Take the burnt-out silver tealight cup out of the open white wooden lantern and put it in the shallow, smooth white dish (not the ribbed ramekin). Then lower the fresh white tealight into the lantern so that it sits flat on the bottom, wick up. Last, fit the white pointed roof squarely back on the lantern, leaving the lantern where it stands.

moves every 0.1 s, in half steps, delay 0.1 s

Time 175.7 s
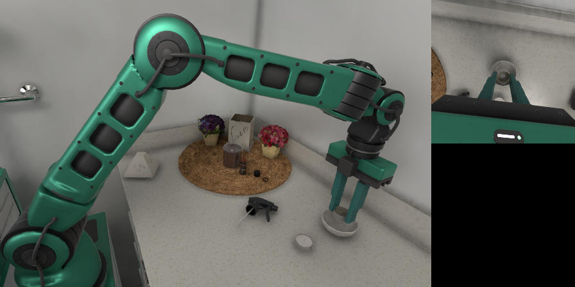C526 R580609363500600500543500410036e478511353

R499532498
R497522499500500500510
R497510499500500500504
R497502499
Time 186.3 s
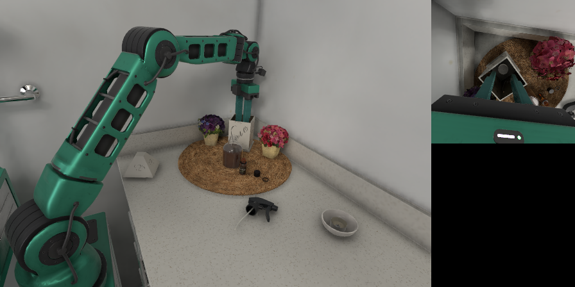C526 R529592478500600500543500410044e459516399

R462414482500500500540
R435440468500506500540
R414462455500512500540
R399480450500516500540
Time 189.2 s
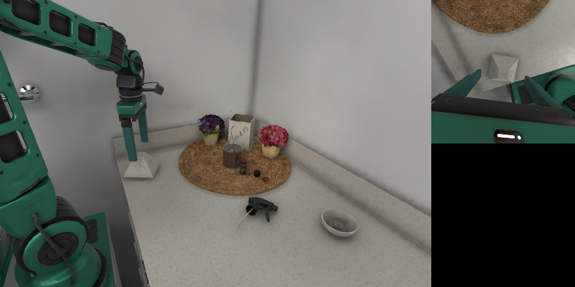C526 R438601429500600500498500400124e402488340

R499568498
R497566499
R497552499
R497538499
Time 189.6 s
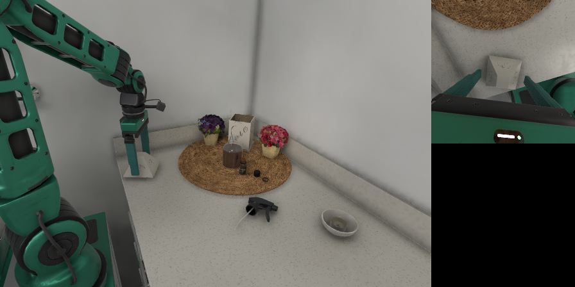C526 R438614429500600500498500400124e406487345

R497526499
R497512499
hold
hold
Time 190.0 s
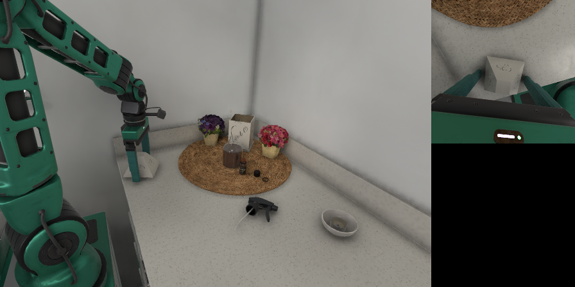C526 R438619429500600500498500400124e409487348

hold
R497498499500500500494
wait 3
R499498498500500500494
hold
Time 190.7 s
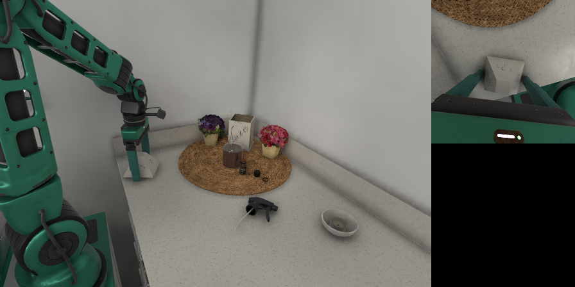C526 R438619430500600500498500400118e409487348

R497498499500500500494
hold
R497498499500500500494
hold
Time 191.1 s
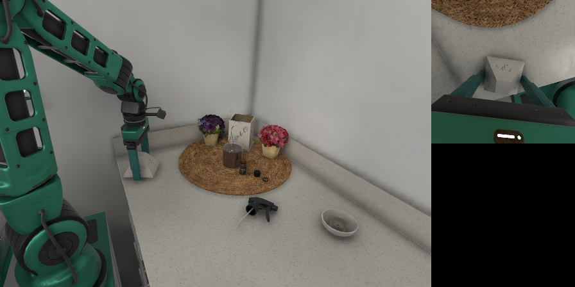C526 R438619429500600500498500400106e409487348

R497498499500500500494
R497498499
R497486499
R497464499
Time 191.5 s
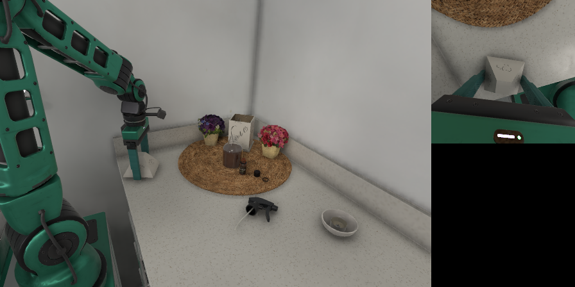C526 R438619429500600500498500400101e409487348

R501434502
R505410504
R513398506
R525398513
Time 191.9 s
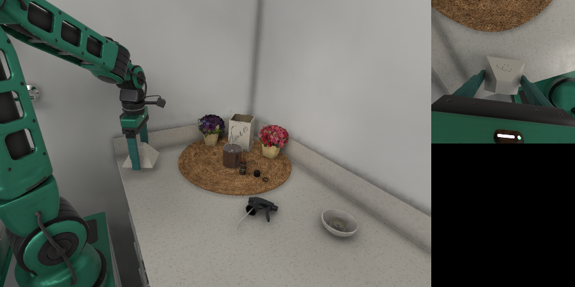C526 R438606430500600501498501400100e404487343

R539400520
R553412528
R570426536500506500500
R582442543500512500500
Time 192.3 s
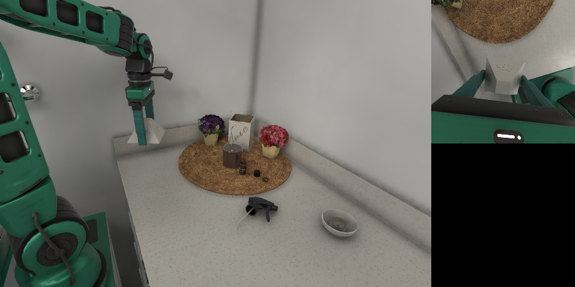C526 R448584435500600500498500400100e405487344

R588458546500516500500
R592472548499514498500
R595482548499512498500
R596490550499510498500
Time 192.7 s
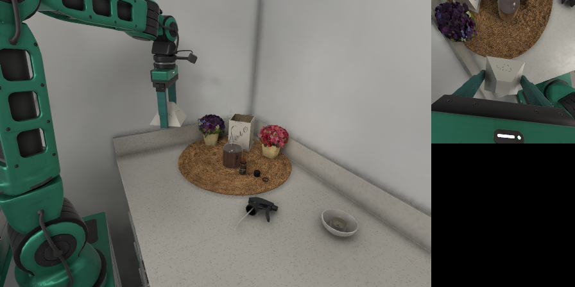C526 R465576444499600500489500401100e415488353

R596492550502510499500
R593492550502510499500
R598490549501510497500
R597492552501510497500
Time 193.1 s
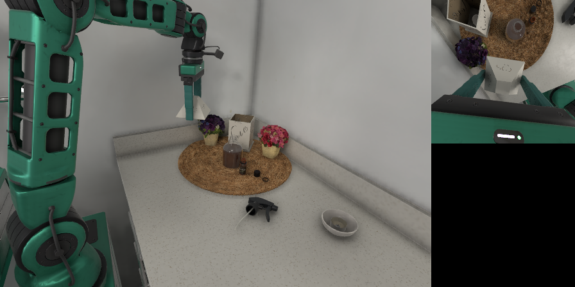C526 R485574454499600500481500402100e429492367

R595492548501510497500
R595494548501512497500
R596496550501514497500
R596502550500514500500
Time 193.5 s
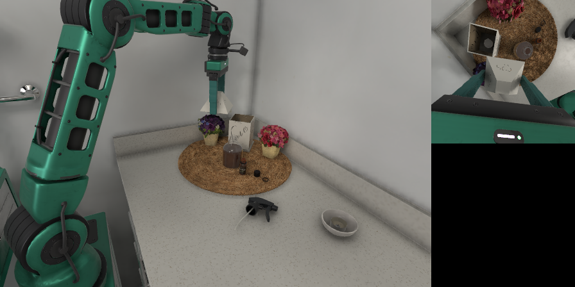C526 R506573465500600500473500404100e440500384

R587508544500510500500
R577516539
R552518526
R531524516
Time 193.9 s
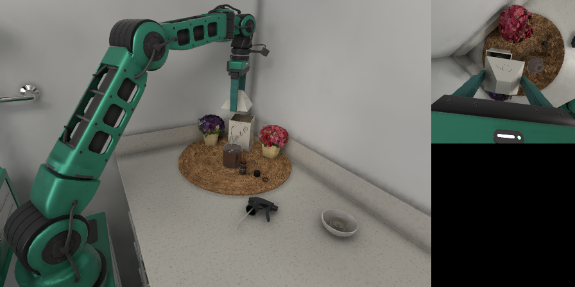C526 R525575475499600499466499406100e454513400

R513518506
hold
R497500499502500499500
hold
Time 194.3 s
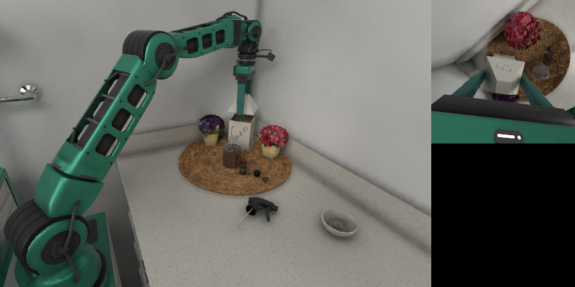C526 R530579478500600499466499406100e457517403

R496498498
hold
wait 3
R496500498
hold
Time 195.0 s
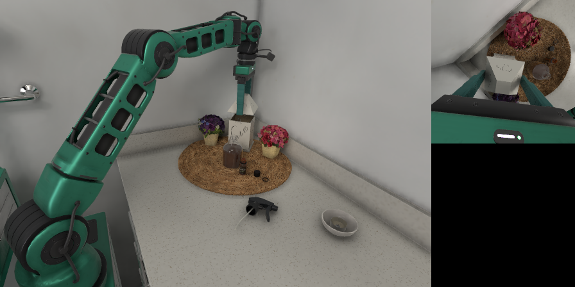C526 R530578478500600500466500406100e457517402

hold
hold
R496516500
R496532500
R497534499
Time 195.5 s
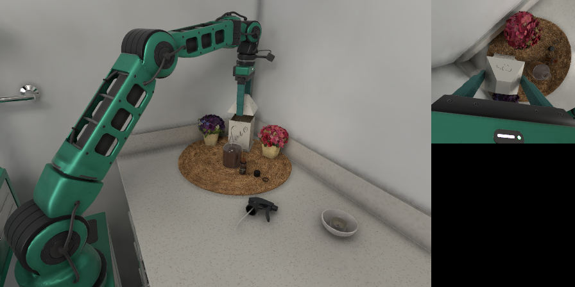C526 R529581478500600500467500406100e457517402

R496524498502498499500
R496518498
R498514497
R497508499
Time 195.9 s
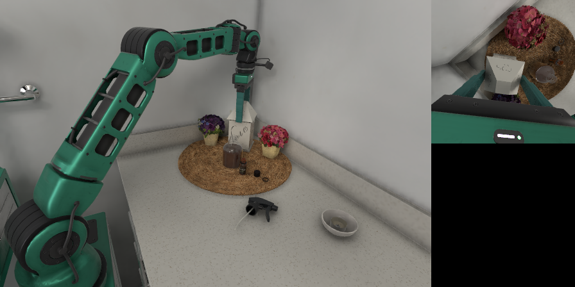C526 R529586478500600501467501405100e457516401

hold
hold
R497500499500500500514
hold
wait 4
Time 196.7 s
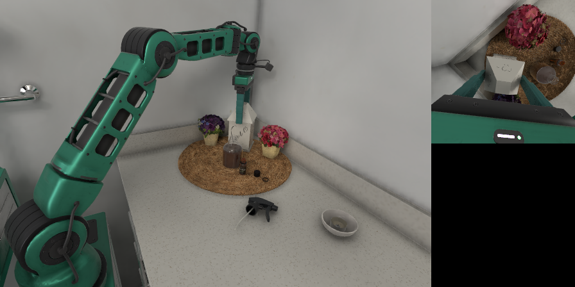C526 R529587478500600501467501405100e458516401

hold
hold
R496486498
R496464498
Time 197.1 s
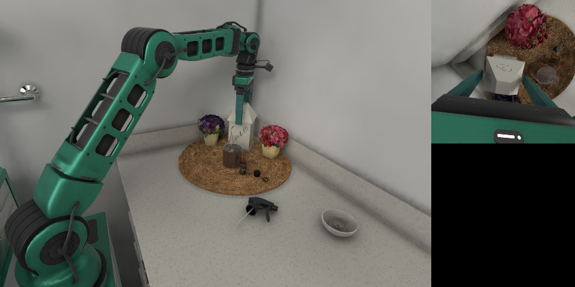C526 R529587478500600500467500405114e458516401

R496436498
R499414498
R490402492
R481406481
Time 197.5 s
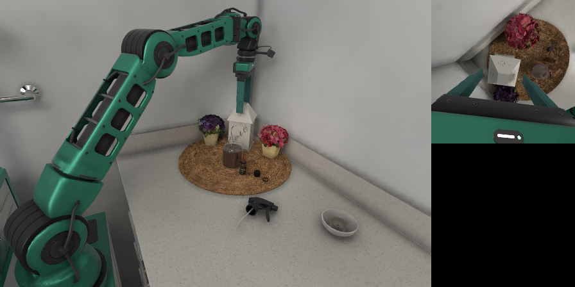C526 R530573478500600501467501406114e457517402

R470422467
R458458456
R454480454
R465494463
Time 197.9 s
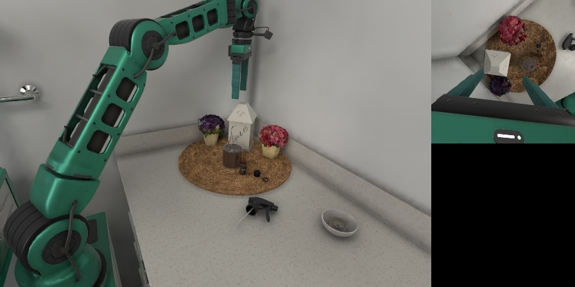C526 R523560470500600501467501405114e452512398

R478498476
hold
R493498497
hold
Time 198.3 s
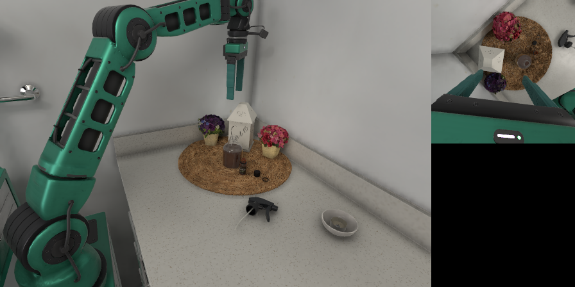C526 R520560467500600501467501405114e447506392

hold
hold
hold
hold
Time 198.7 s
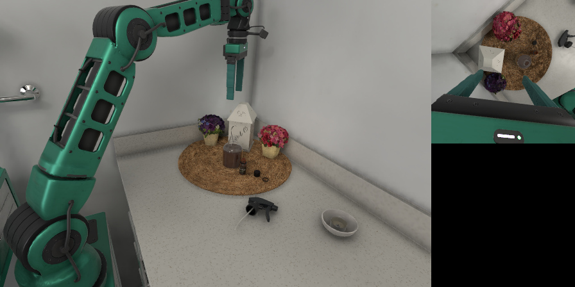C526 R519560467500600501467501405114e447506392

hold
hold
hold
hold
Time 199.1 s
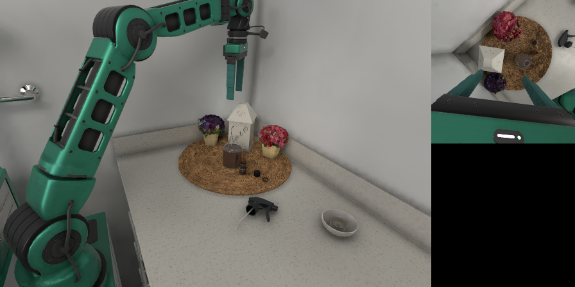C526 R519560467500600501467501405114e447506392

done
